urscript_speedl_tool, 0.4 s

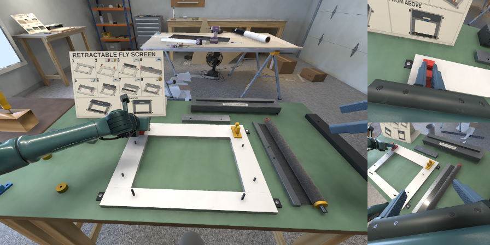R 380 223 308, -52 65 56, 73 1 68, 110. L -174 404 512, 3 63 77, 100 0 -4, 11. Base. Head 2 38. Camera 448, 0 61 79, 100 0 0

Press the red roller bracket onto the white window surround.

speedl(in_tool([0.000, 0.000, 0.000, 0.00, 0.00, 0.00]), a=5) # right
rq_move(0) # right
speedl(in_tool([-0.019, 0.000, 0.015, 0.00, 0.00, 0.00]), a=5) # left
rq_move(254) # left
set_base([0.000, 0.000, 0.000])
set_head([0.00, 0.00])
